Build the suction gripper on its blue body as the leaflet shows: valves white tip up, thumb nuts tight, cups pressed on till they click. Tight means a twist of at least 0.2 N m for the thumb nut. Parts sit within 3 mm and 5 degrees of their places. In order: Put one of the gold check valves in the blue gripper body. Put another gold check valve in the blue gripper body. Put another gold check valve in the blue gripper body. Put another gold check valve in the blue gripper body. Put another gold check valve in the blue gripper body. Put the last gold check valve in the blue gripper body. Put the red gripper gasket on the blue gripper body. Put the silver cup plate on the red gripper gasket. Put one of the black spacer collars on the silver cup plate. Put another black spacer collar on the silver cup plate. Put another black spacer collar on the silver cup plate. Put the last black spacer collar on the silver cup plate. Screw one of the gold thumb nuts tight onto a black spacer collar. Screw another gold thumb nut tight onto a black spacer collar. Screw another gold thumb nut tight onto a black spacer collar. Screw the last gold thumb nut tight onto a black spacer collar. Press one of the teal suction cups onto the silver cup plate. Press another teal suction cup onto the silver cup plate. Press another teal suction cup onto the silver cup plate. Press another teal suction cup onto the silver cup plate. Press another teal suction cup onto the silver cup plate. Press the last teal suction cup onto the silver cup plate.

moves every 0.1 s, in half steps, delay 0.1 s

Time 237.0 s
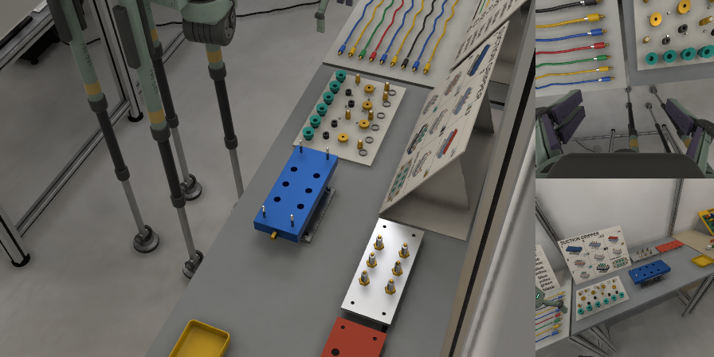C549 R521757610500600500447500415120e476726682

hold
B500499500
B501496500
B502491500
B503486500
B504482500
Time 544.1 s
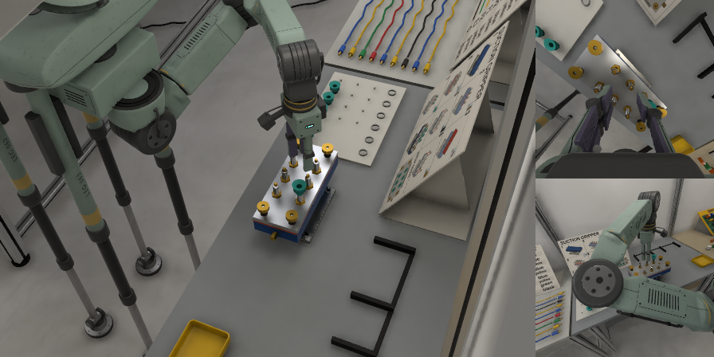C549 R498751489500600499535499406039e468715574

R524524600e451532556
R525522602e434506552
R525524602e433506548
R524524600e441516543
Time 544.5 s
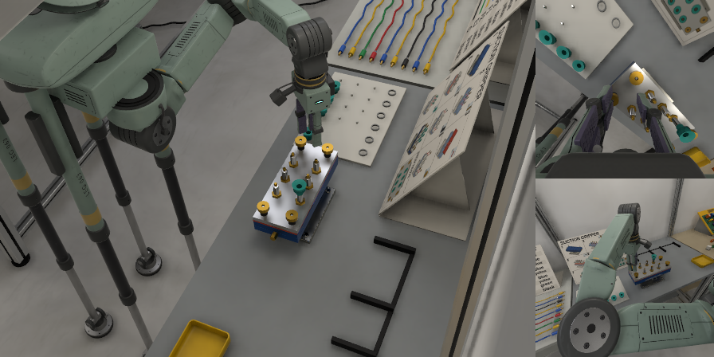C549 R503756511500600499535499406039e455719586

R524528600e439504534
R522530601e441504530
R524530603e452520528
R524530600e459522524
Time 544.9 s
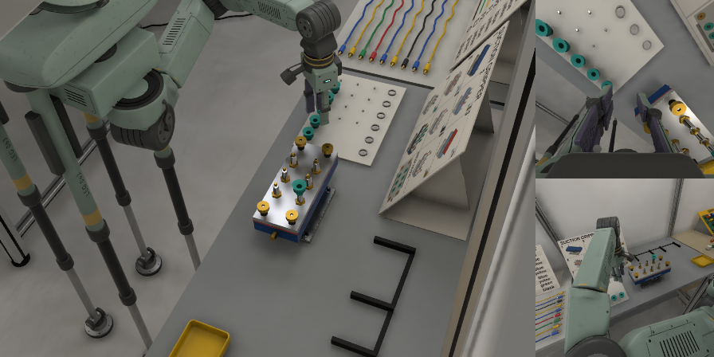C549 R508762533500600499535499406039e443723594

R525530602e457498515
R524528597e463498513
R524528597e474516513
R524530597e481522512
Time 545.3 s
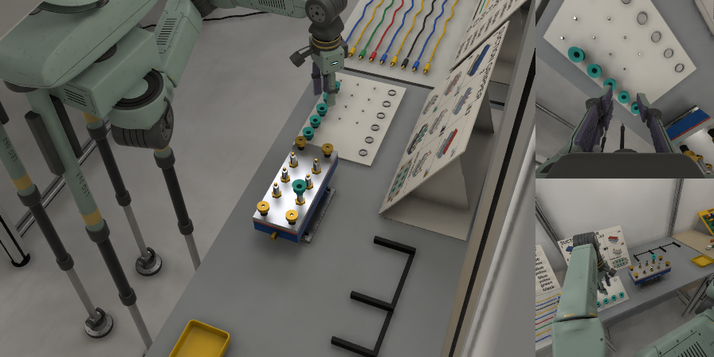C549 R514769555500600499534499406039e435725597

R522528589
R518522576
R516522562
R512522546
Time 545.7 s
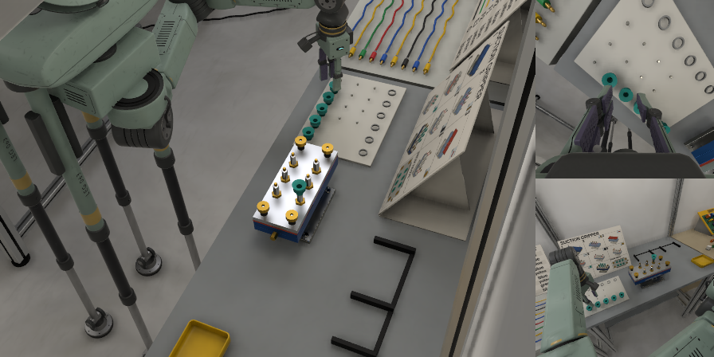C549 R518775573499600499535499406039e433729599

R507520526
R502518511
R501512501
hold
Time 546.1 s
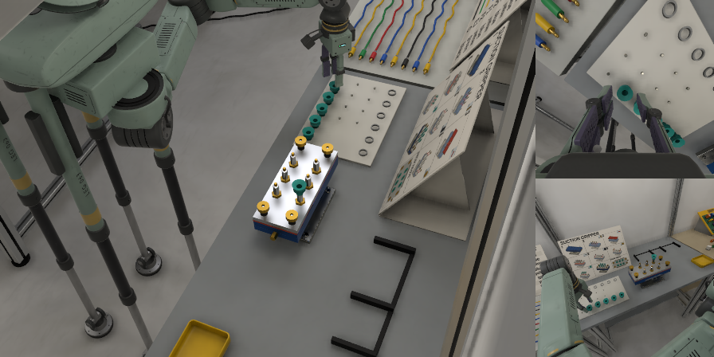C549 R519779578500600500535500406039e433731599

hold
R500500500
hold
hold
R500508500
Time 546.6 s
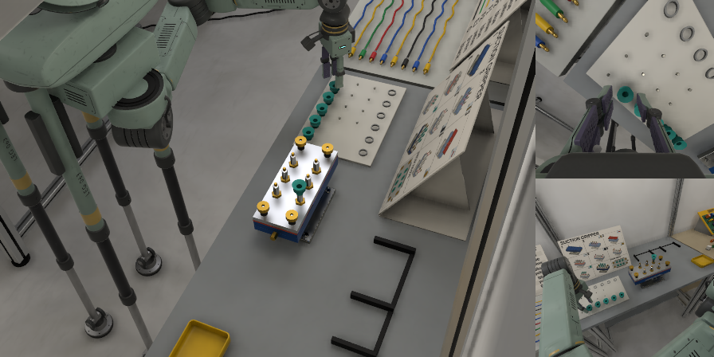C549 R519779578500600500535500406039e433731599

R500516497
R500522497
R500522500
R499520501
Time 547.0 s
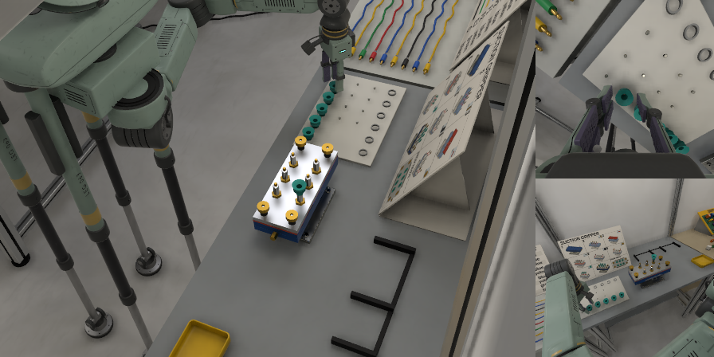C549 R520783578500600500535500406039e432733600

R500514500
hold
hold
R500500500500500500480
hold
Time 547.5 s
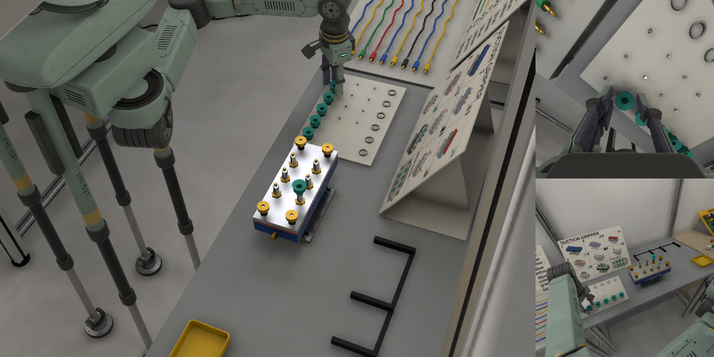C549 R520785578500600500535500406039e432734600

hold
hold
hold
hold
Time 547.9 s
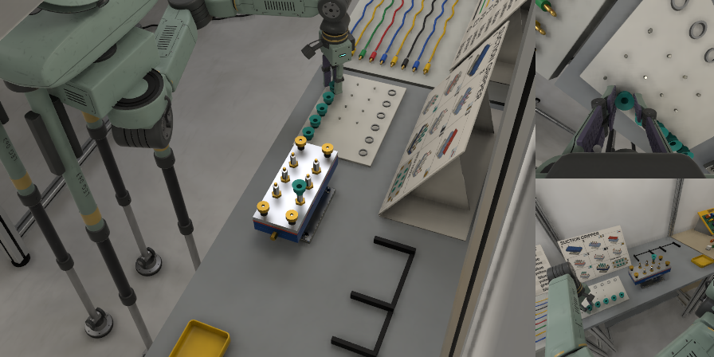C549 R519785578500600500535500406027e432734600

hold
hold
hold
hold
R500484500
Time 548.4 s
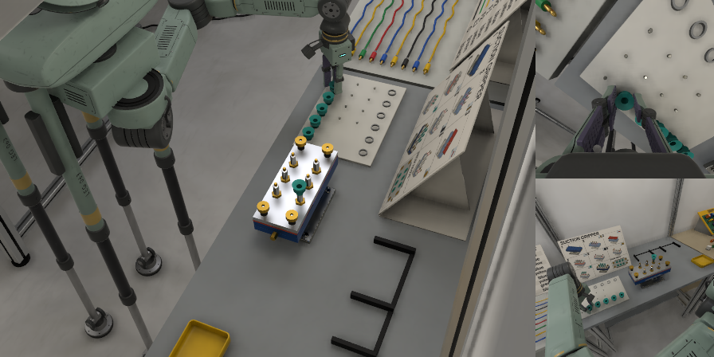C549 R519785578500600500535500406026e432734600

R500466497
R494448484
R486440467
R476446438
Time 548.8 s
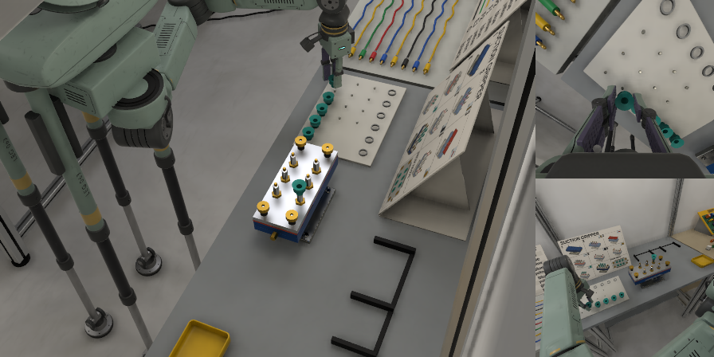C549 R518775574500600500535500406026e432729599

R468458415
R465464405
R465464402
R465466402
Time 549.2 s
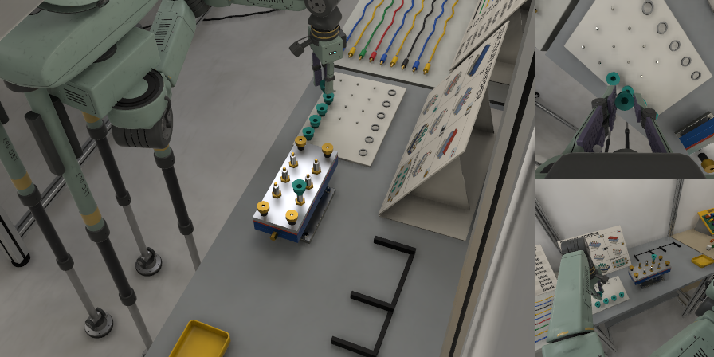C549 R511766555500600501535500406026e433723597

R465466402
R465464402e519460480
R463466404e524460476
R465466402e536478478
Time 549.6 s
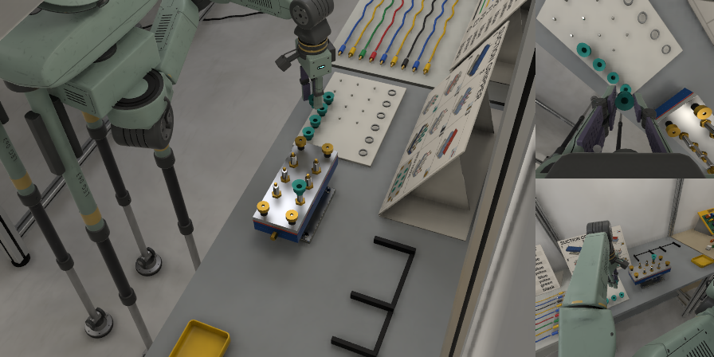C549 R503759534500600501535501406026e437715593

R465468402e551494478
R463470401e555490471
R463476401e565498467
R462478396e570494461
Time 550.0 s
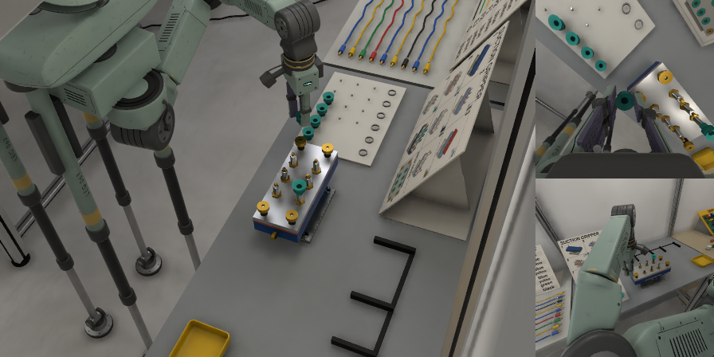C549 R495752513500600501535500406026e448713587

R465482399e569490453
R463484398e573492444
R463486401e581504437
R466488409e568496438
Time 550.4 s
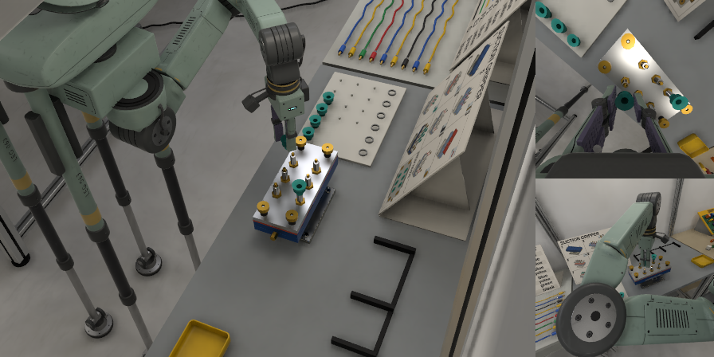C549 R487749491500600500535500406026e464711575

R471492421e544478444
R476504438
R485518457
R493522477
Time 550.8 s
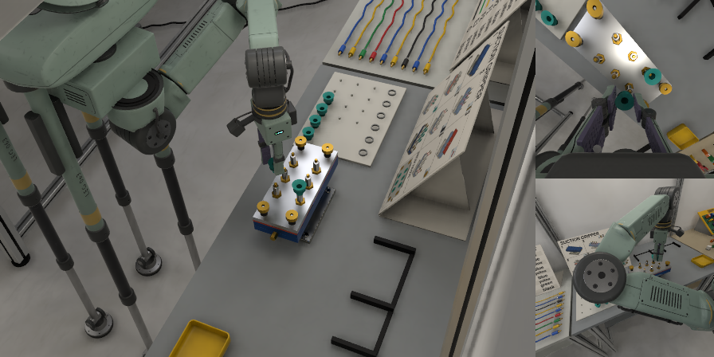C549 R482749477500600500535500406026e472707565

R498518491
R499512499
R500506500
hold
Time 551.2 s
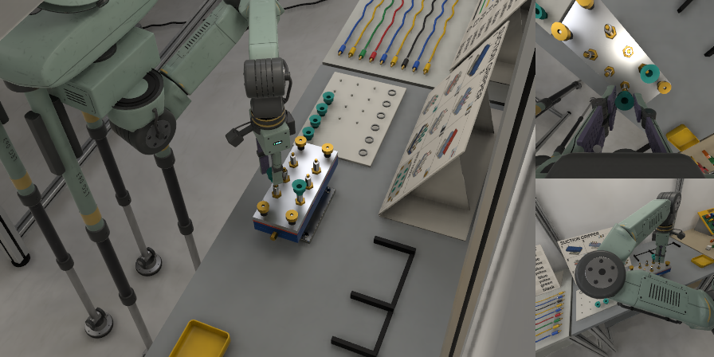C549 R481752476500600500535500406026e472708565

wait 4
R500506500
R503510500
R503510500
R501510501
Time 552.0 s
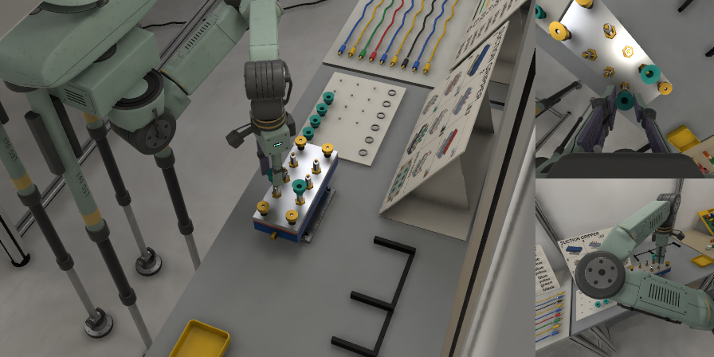C549 R482754476500600500535500406026e473709565

R500510500
R500508500
R500504500
hold
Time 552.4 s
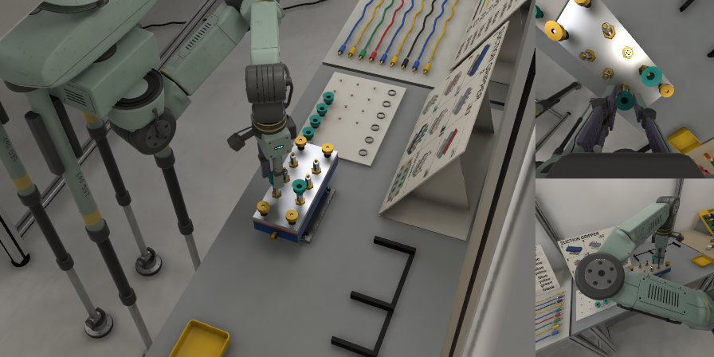C549 R482755476500600500535500406026e473710565

hold
R500506500
R500512500
R500512500
R500514500
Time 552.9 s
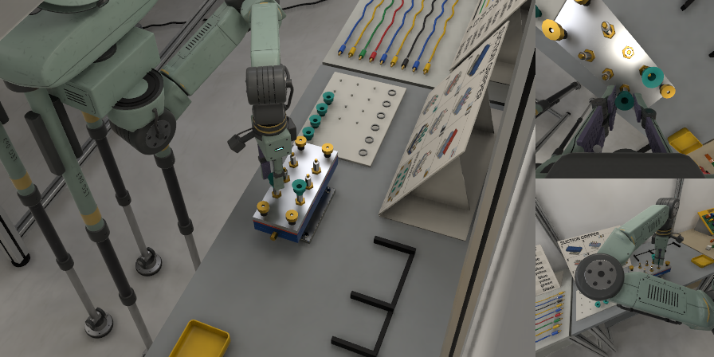C549 R482756476500600500535500406026e473710565

hold
hold
R500508500
R500504500
R500500500
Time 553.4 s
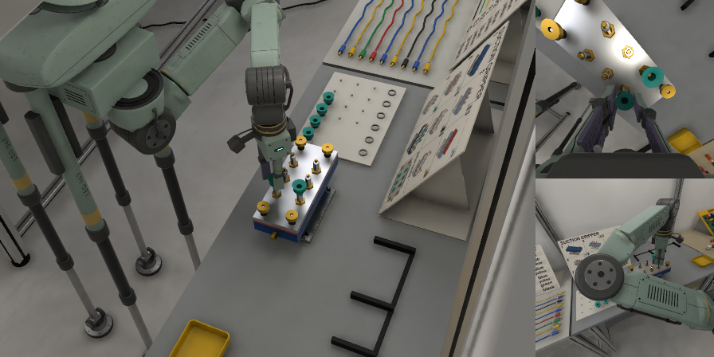C549 R482757476500600500535500406026e473710565

R500498500
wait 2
R500498500500500500514
R500498500500500500512
hold
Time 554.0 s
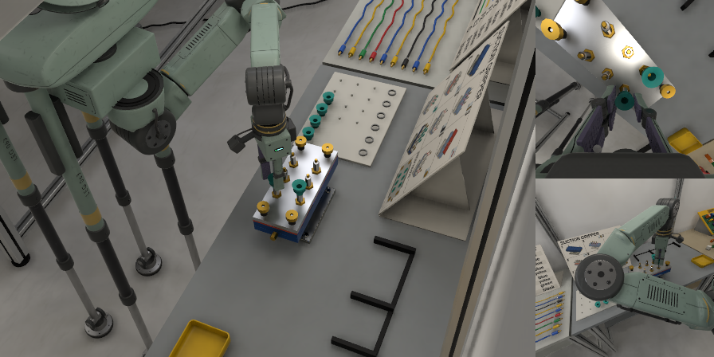C549 R482756476500600499535499406033e473710565

hold
hold
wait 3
R500484500
R501468504
